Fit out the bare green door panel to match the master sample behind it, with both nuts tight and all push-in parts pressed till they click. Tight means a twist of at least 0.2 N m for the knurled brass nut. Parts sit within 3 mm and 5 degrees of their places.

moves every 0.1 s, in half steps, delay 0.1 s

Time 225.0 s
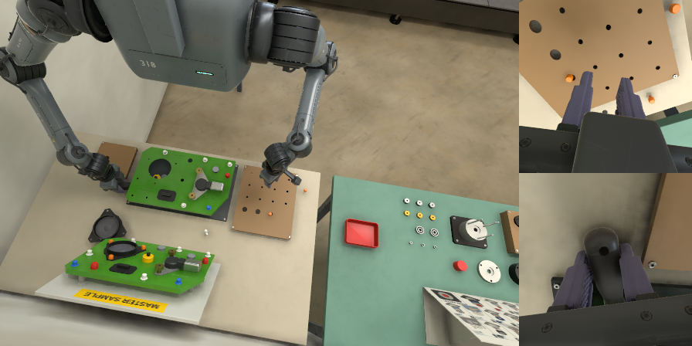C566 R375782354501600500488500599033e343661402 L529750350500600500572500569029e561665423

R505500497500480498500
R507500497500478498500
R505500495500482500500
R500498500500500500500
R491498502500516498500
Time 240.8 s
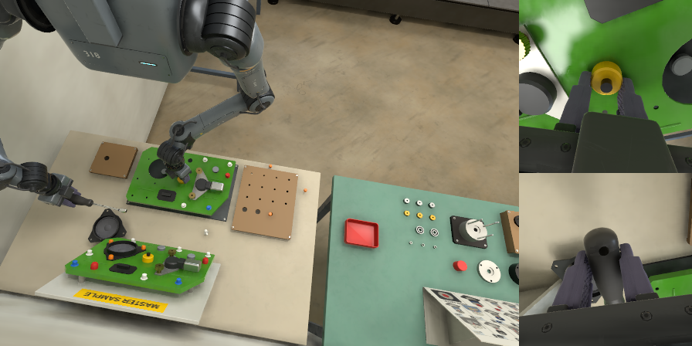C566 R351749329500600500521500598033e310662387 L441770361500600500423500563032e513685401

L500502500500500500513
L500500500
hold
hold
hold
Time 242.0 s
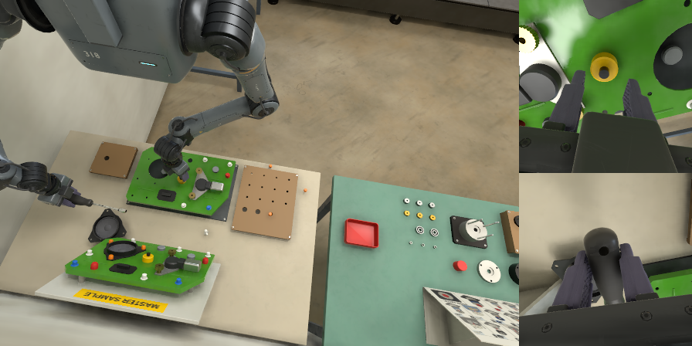C566 R351749329500600500521500598033e310662387 L439762362500600500426500568045e517686395

L442498524500532500500
L439510528502532500500
L439518526502532500500
L446530525500532500500
L455538519500528500500
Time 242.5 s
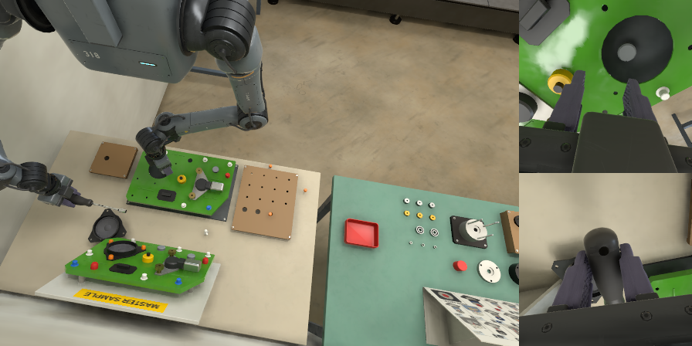C566 R351749329500600500521500598033e310662387 L423762368500600500450500587045e508689386

L473540511500520500500
L491534504500510502500
L500520500500504502500
hold
hold
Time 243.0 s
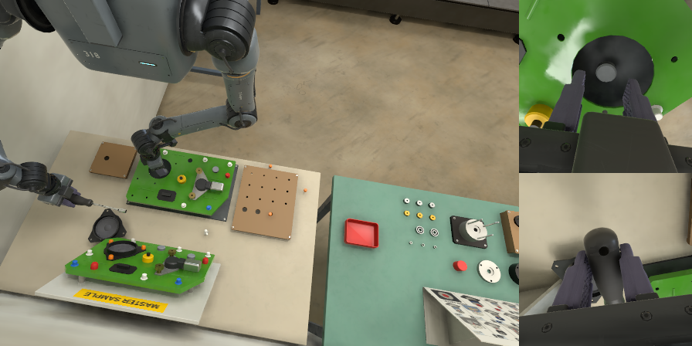C566 R351749329500600500521500598033e310662387 L417771371500600500465500594045e500690388

hold
L502500500500500500491
hold
hold
hold
hold
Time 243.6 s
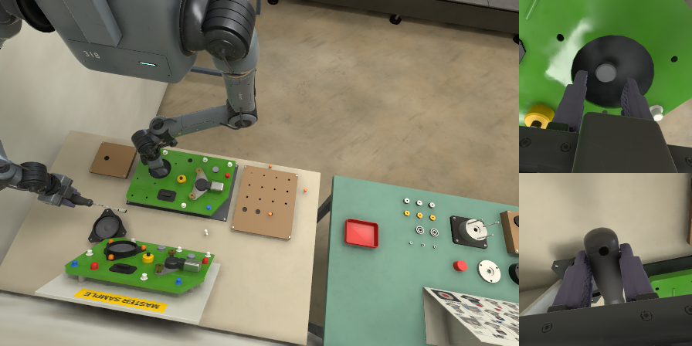C566 R351749329500600500521500598033e310662387 L417771371500600500465500594036e501690388

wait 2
L498500502
L498504502
L500526502
L500546500
L500542500
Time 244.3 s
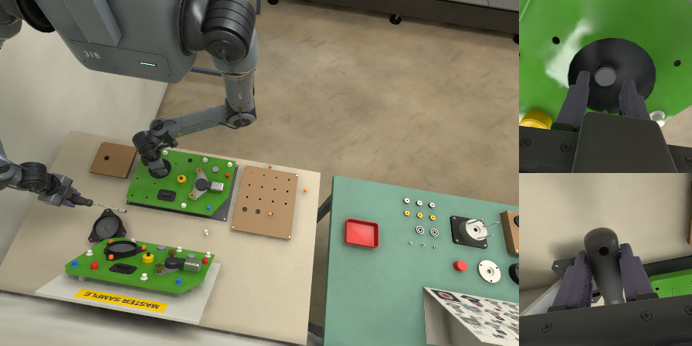C566 R351749329500600500521500598033e310662387 L417775371500600500465500594036e500689389

L500526500
L500516500
L498510500
hold
L500502500
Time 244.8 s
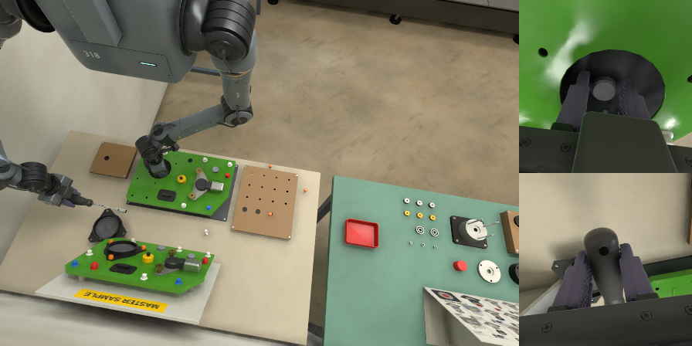C566 R351749329500600500521500598033e310662387 L417781371500600500465500594036e496689390

hold
hold
L500500500500500500464
hold
hold
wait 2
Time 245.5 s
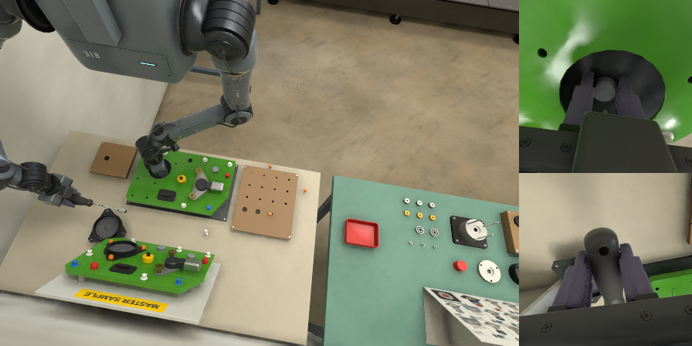C566 R351749329500600500521500598033e310662387 L417781371500600500465500594027e496689391

hold
L500496500
L500484500
L500470500
L500454498
L502440500
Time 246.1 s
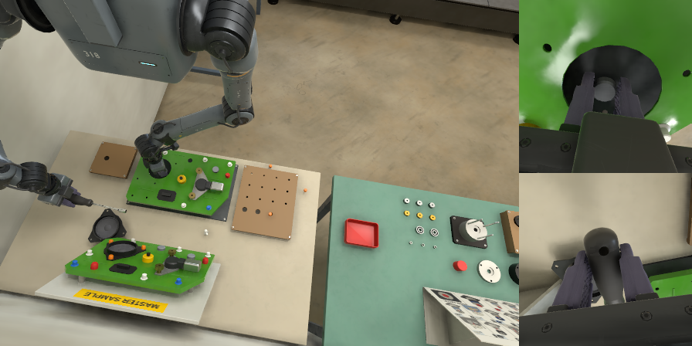C566 R351749329500600500521500598033e310662387 L417776371500600500465500594026e499689389

L510440502500496500500
L521448507500490498500
L544456515500486498500
L564466524500482500500
L580478529500482500500
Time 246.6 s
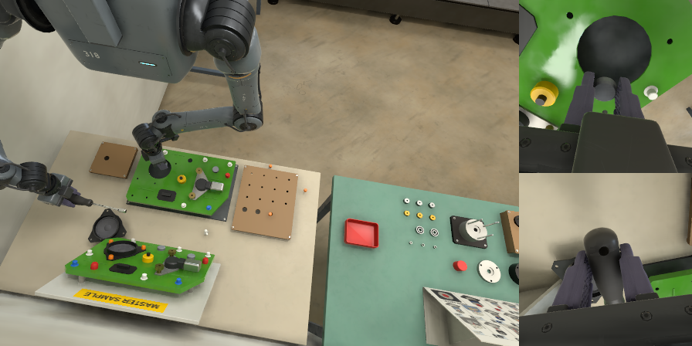C566 R351749329500600500521500598033e310662387 L424761374500600499457500590026e512688384

L584488530500482500500
L576504528500482500500
L564520524500484500500e546478544
L538530514500488500500e521484554
L513532507
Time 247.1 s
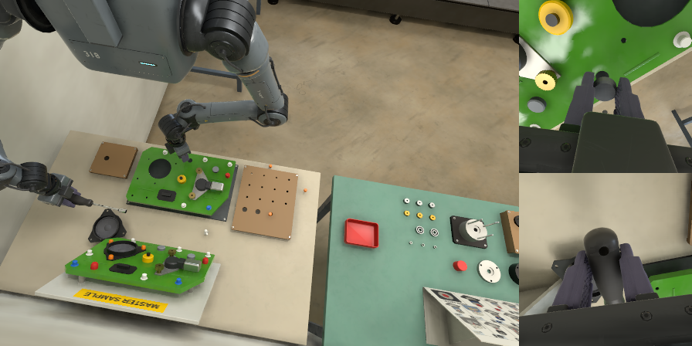C566 R351749329500600500521500598033e310661387 L444762381499600500443500582026e527683392

L502522498
hold
hold
hold
L496510499
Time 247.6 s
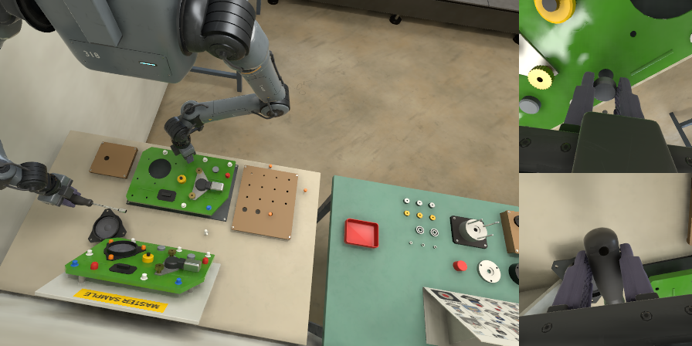C566 R351749329500600500521500598033e310661387 L445766382499600500442500581026e527682394

L496518501500500498500
L498518502
L500516500
L500514500
L500512502
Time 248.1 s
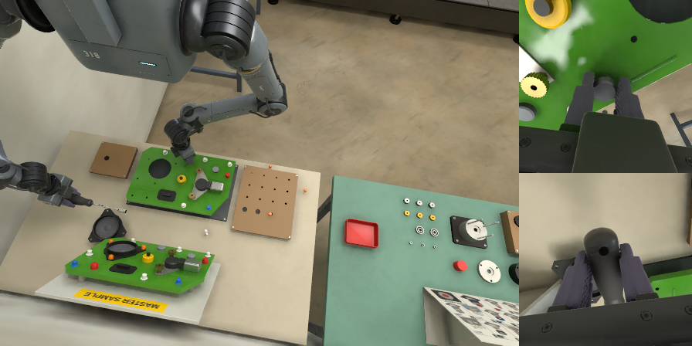C566 R351749329500600500521500598033e310661387 L444770382500600500442500582026e524683396

L498512500
L498514500
L498516500
L498518500
hold
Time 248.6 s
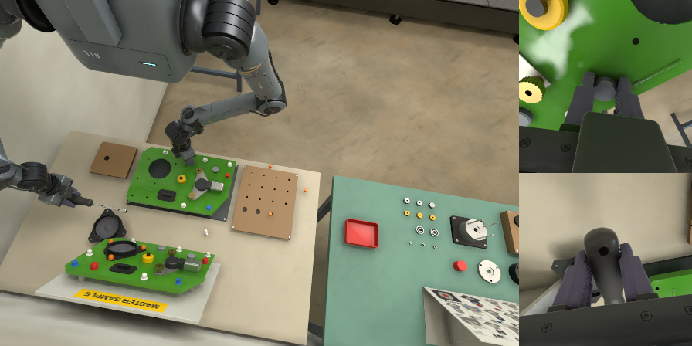C566 R351749329500600500521500598033e310661387 L444772382501600500442500581026e523683398

hold
L500506500500500502514
L500502500500500502513
L500500500
hold
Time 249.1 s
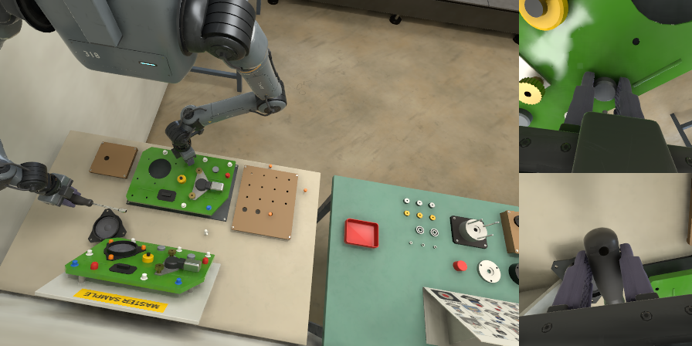C566 R351749329500600500521500598033e310662387 L444772382500600500442500581026e524683398

hold
hold
hold
L502494498
L509470496
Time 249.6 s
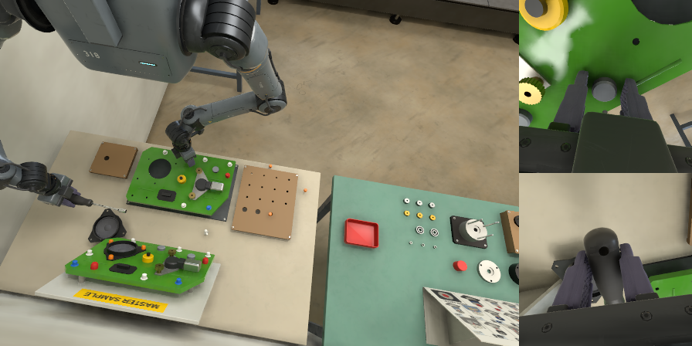C566 R351749329500600500521500598033e310661387 L444772382500600500442500581039e524682398

L521446488
L545442473
L570452460
L584464452
L586474451
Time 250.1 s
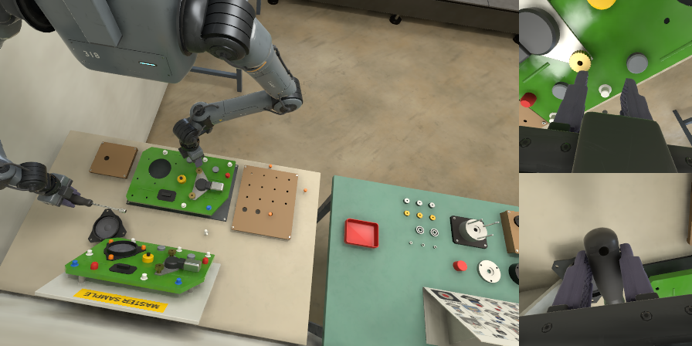C566 R351749329500600500521500598033e310661387 L456759375500600500442500581039e535678396

L584478452
L582480452e493454603
L580480450e457464607
L580480450e416478607
L572484460e401490581
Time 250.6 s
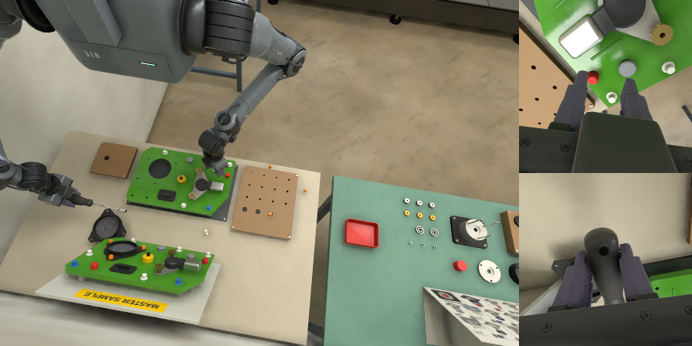C566 R351749329500600500521500598033e310662387 L481752360499600500442499582039e530663429

L556488469e412502549
L533494480e447506519
L512498492e485502503
Le505500497
hold
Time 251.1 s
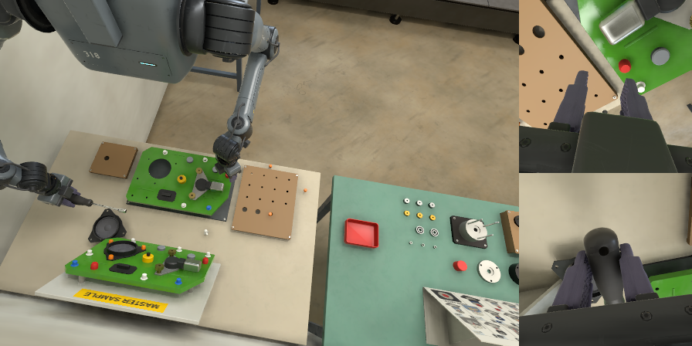C566 R351749329500600500521500598033e310662387 L489751357500600500442500581039e516664436

L500500498
B499504500
B497512500
B494523500
B491533500
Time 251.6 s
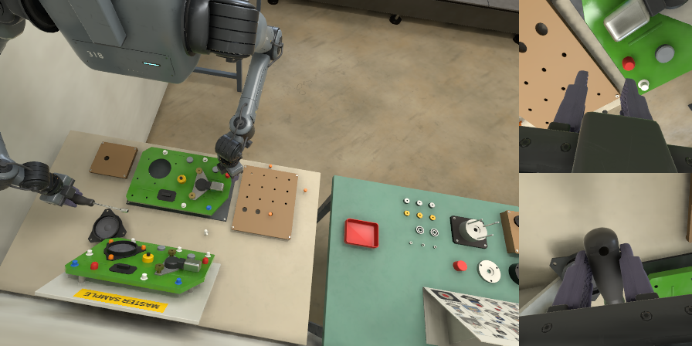C566 R356749329500600500521500598033e315662388 L494751357500600500442500581039e522664436

B488542500
B486549500
B484555500
B483559500
B482562500
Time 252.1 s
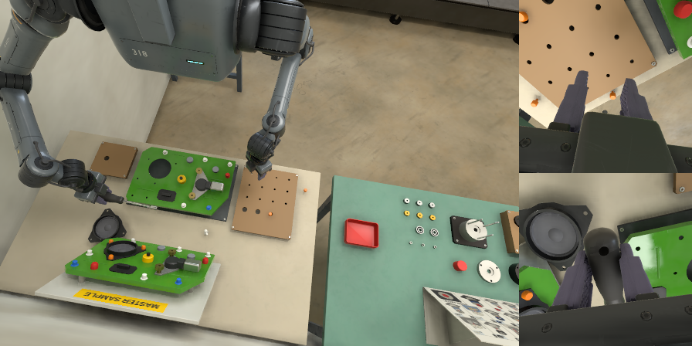C566 R385749333500600500521500598033e344662391 L523751360500600500442500581039e551664440

B482562500
B483561500
B484558499
B485553499
B486547500
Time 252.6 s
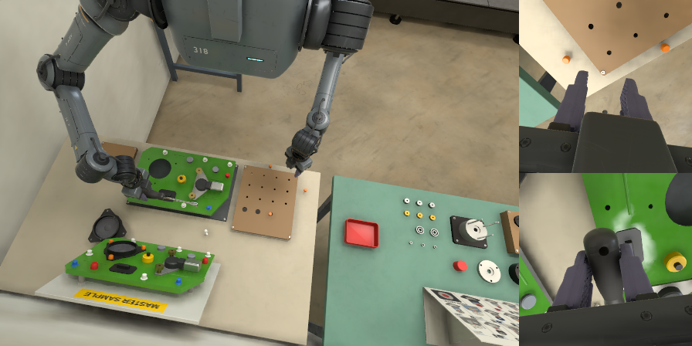C566 R420749337500600500521500598033e378662395 L558750364500600500442500582039e585664443

B489539500
B492530500
B494521500
B497511500
hold
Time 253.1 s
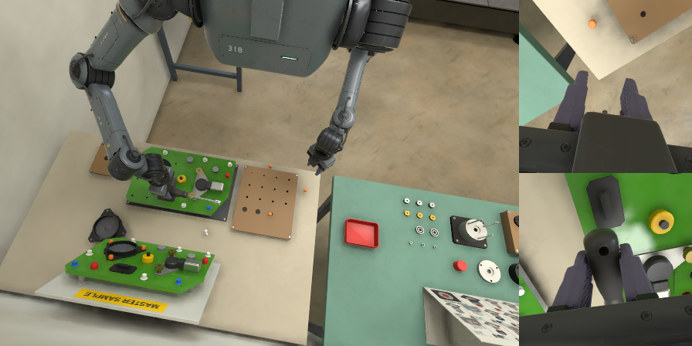C566 R435749338500600500521500598033e393662396 L573750366500600500442500582039e600664445

hold
hold
hold
hold
hold
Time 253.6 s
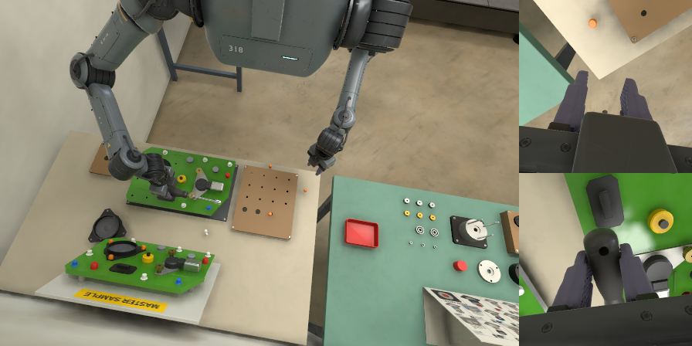C566 R435749338500600500521500598033e394662396 L573751365500600500442500582039e601664445

R515504528500512500500e490490508
R529510555500526500500e487488524
R536514573500532498500e492496539
R539514578500534498500
R541514578500534500500
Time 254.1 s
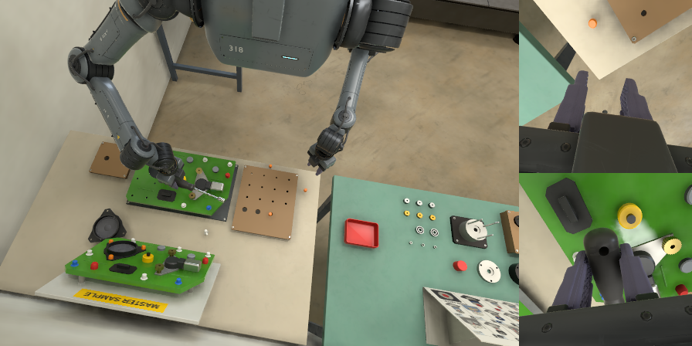C566 R441752351500600500540499592033e392660401 L573751365500600500442500582039e601664445

R541514578500534500500e506508557
R541514578500536498500
R542514581498536498500
R541514578498534500500
R541514578500534500500
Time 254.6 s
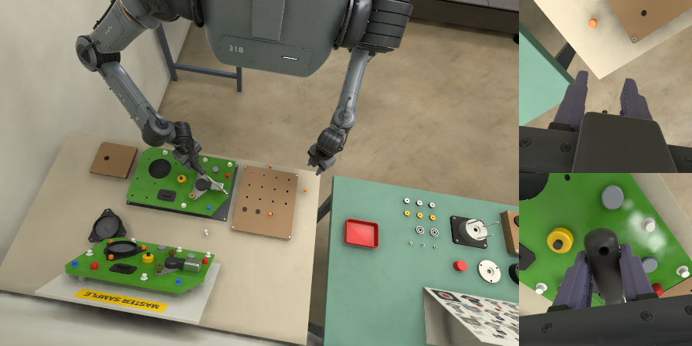C566 R453756373501600500569500573033e393662416 L573751365500600500442500582039e601664445

R541514578500534500500
R541514578500534500500
R541514578498536498500
R541514578498536498500
R541514578498534500500
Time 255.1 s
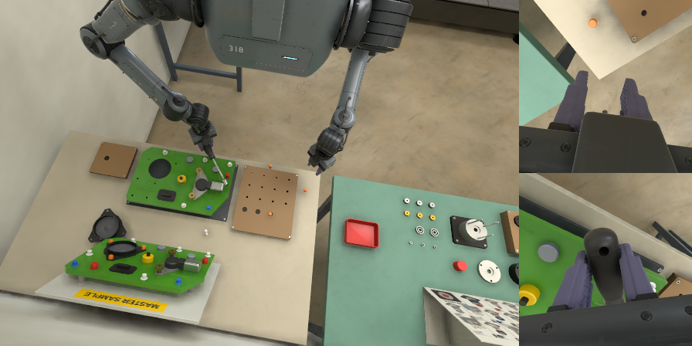C566 R465761397501600500591499542033e395659430 L573751365500600500442500582039e601664445

R541514578498534500500e512508511
R539514578498536500500e519516508
R539514576498536500500e530524514
R539514576500536500500e540526525
R539516576500536500500e545526530
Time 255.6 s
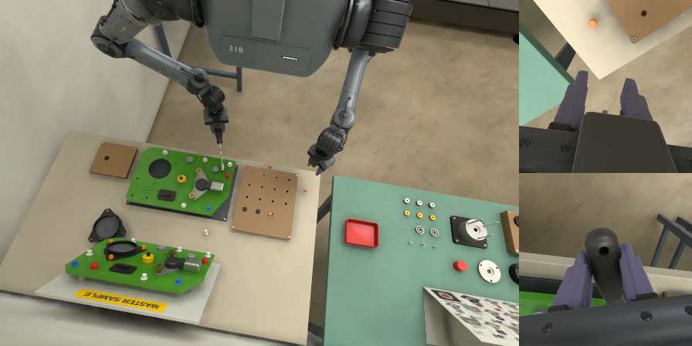C566 R475764417501600500599499512033e399663434 L573751365500600500442500582039e601664445

R539520576500536500500e548524533
R538528573500534500500
R529546555498530500500
R519558537498524500500
R509552516500514500500
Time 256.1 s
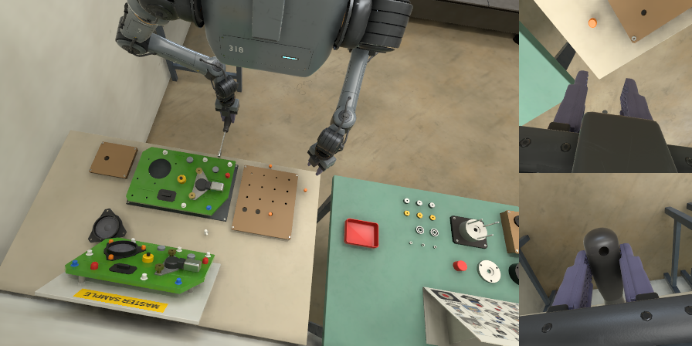C566 R485775436500600499598500479033e414670444 L573751365500600500442500582039e601664445

R500540498
R490522471
R480506449
R475500435
R475502435e481500475
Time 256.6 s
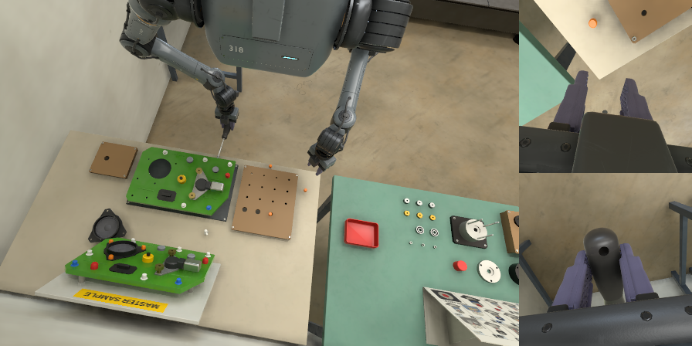C566 R482781427500600500597500477033e414671442 L573751365500600500442500582039e601664445

R477504436
R477504436
R476502438
R479500442
R487500463
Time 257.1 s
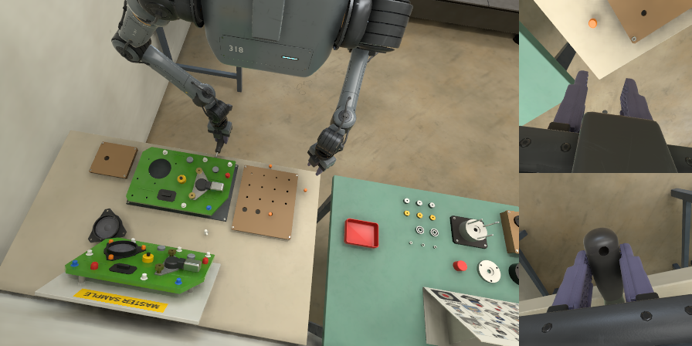C566 R476782411500600499597500477033e411670438 L573751365500600500442500582039e601664445

hold
hold
hold
R479498502500494502500
R458498503500486502500
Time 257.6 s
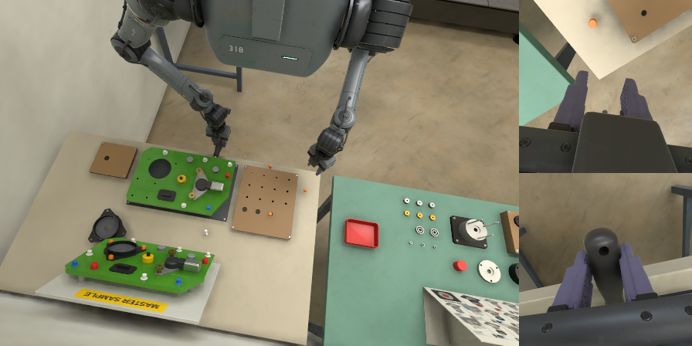C566 R475782408500600499597500477033e410671437 L573751365500600500442500582039e601664445

R450500504500484500500
R451500502500484500500
R453500500500484500500
R451500500498484500500
R453500500498484500500
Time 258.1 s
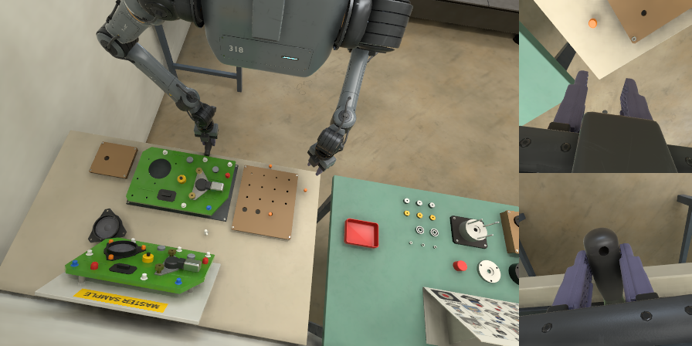C566 R460782409500600499600500495033e401663435 L573751365500600500442500582039e601664445

R455498501500486500500e471478484
R457498499500488500500
R459500500500490500500
R465500501500494500500
R469500500
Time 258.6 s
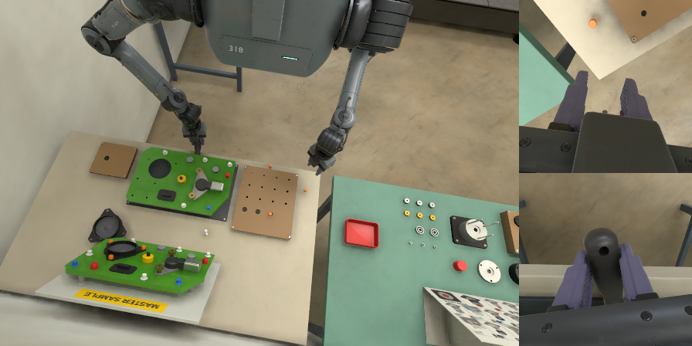C566 R448782409500600499600500505033e394658433 L573751365500600500442500582039e601664445

R471500500
R471500500
R471498500
R472498498
R474500499
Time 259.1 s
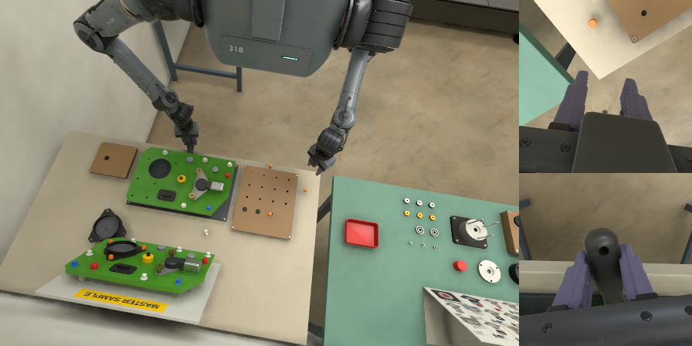C566 R441782409500600500600500505033e392655432 L573751365500600500442500582039e601664445

R474500499
R471500500
R473500500
R473498500
R474498499
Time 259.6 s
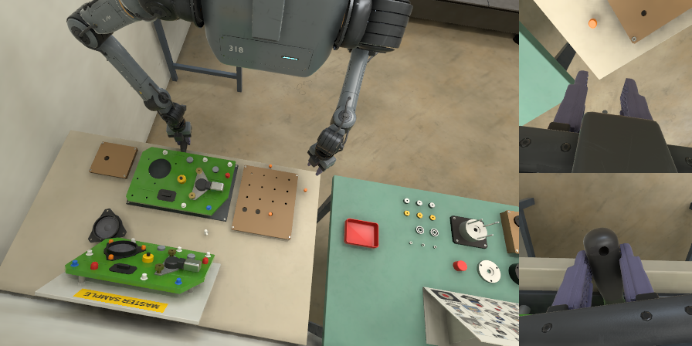C566 R434782409500600500600500505033e389652431 L573751365500600500442500582039e601664445

R472500498
R472500498
R471500500
R473500500
R473498500
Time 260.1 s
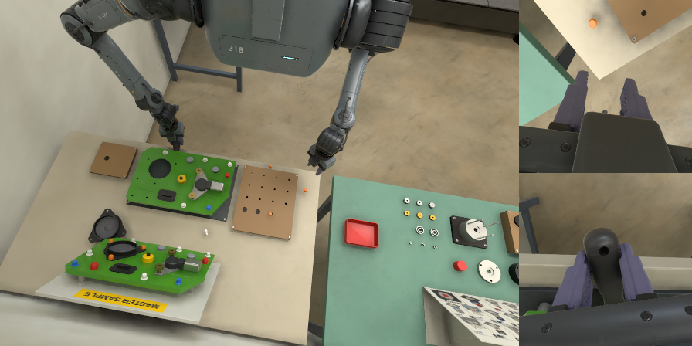C566 R426782409500600499600500505033e387649431 L573751365500600500442500582039e601664445

R471498500
R472500498
R474500499
R474500499
R478500499
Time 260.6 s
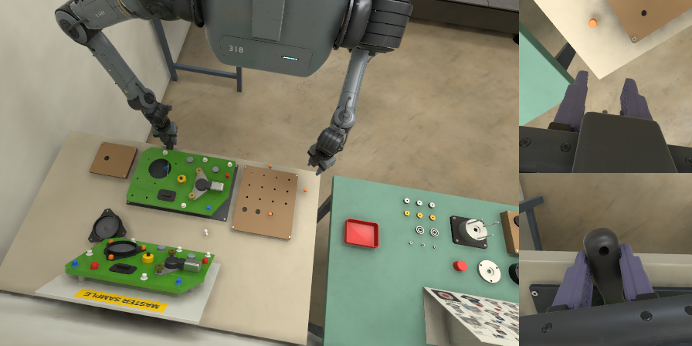C566 R419782409500600499600500505033e385646430 L573751365500600500442500582039e601664445

R500498500
R524498501
R538500502
R538500504
R527500526
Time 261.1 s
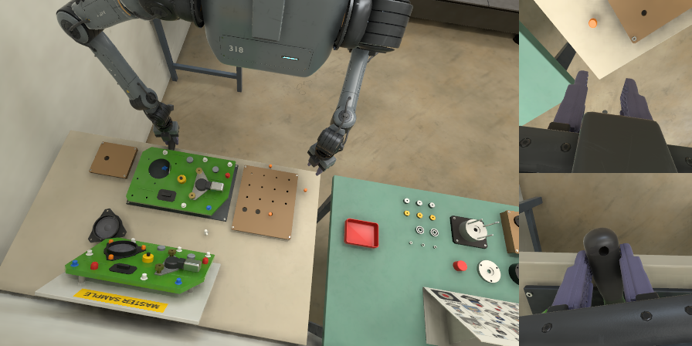C566 R423782409500600500600500505033e386647431 L573751365500600500442500582039e601664445

R515500552
R510498568
R509498565
R509500563
R511500564
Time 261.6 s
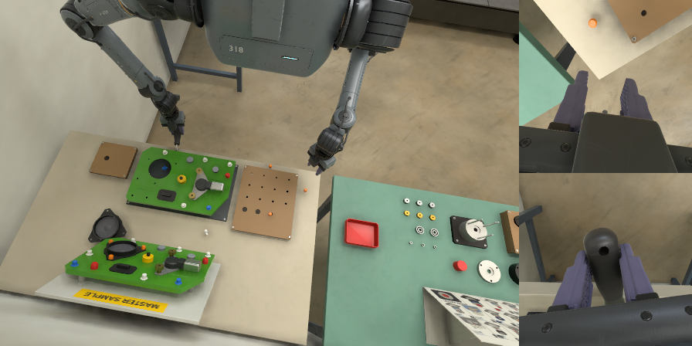C566 R427782426500600499600500505033e387646436 L573751365500600500442500582039e601664445

R511500564e507500516
R511500566e507502514
R511498564
R512490560
R507466536
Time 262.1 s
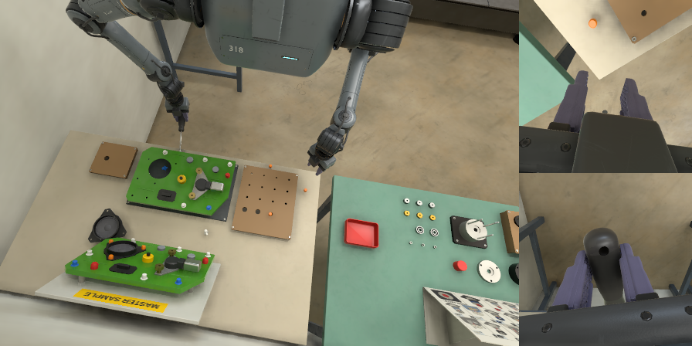C566 R429782442500600500600500505033e389646440 L573751365500600500442500582039e601664445

R501440506
R496430471500506500500
R498436444500512500500
R499454420498514500500
R498472405498514500500
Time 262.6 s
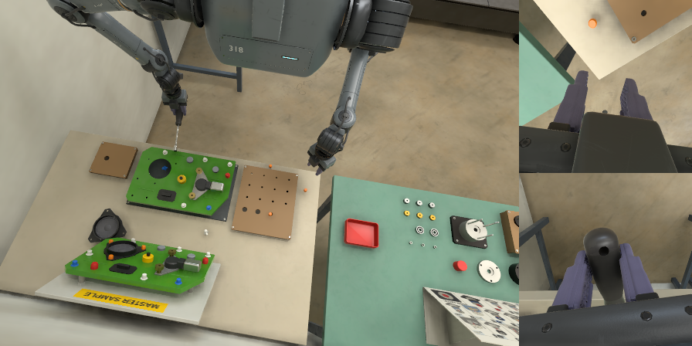C566 R430766436500600500600500499033e383636437 L573751365500600500442500582039e601664445

R498482402500514500500
R496486401500514500500
R496486401500514500500
R496486401500514500500
R496486401500514500500
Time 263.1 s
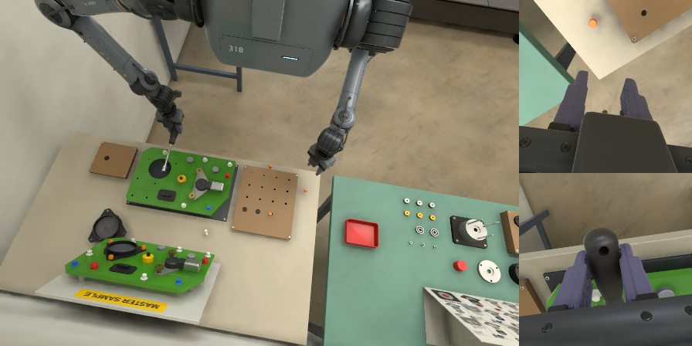C566 R429761409500600500599500485033e379633430 L573751365500600500442500582039e601664445

R498486402500512500500
R499486400500512500500
R496486401500514500500
R496486405500514500500
R498488414500512500500e511536466
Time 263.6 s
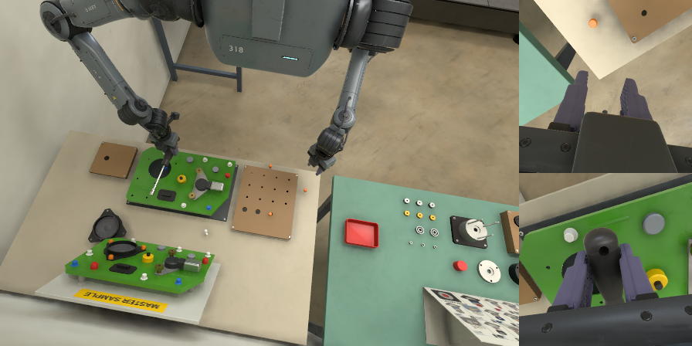C566 R428757379500600500596500471033e381643422 L573751365500600500442500582039e601664445

R498490432500510500500
R497492454500506500500
R500496480
hold
R500500498498500502500
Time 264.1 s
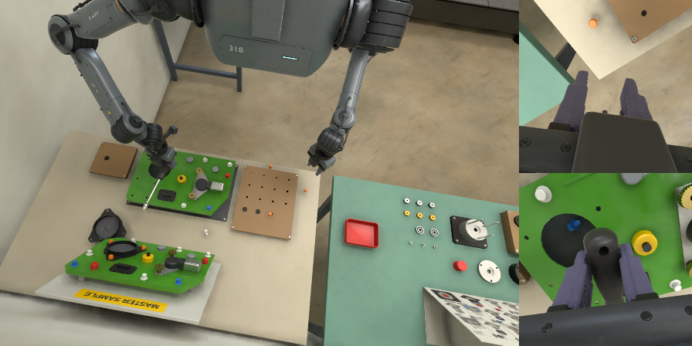C566 R428755368500600501594500466033e383647417 L573751365500600500442500582039e601664445

R500500500
hold
R501498504
R515496526498496500500
R532494554498490500500
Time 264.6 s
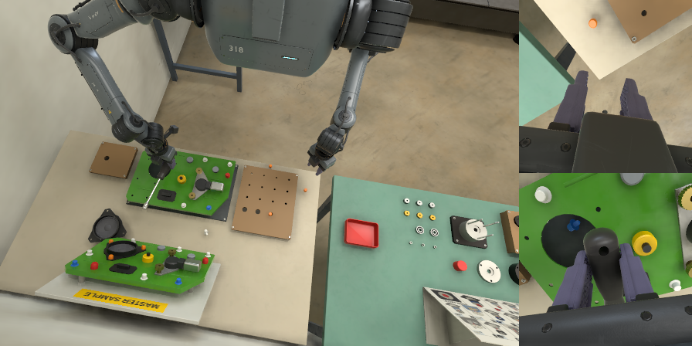C566 R429755371500600499595500467033e383646418 L573751365500600500442500582039e601664445

R543500577498486500500
R549508586498484500500
R553514589498484500500
R553516589498484502500
R553516589496484501500
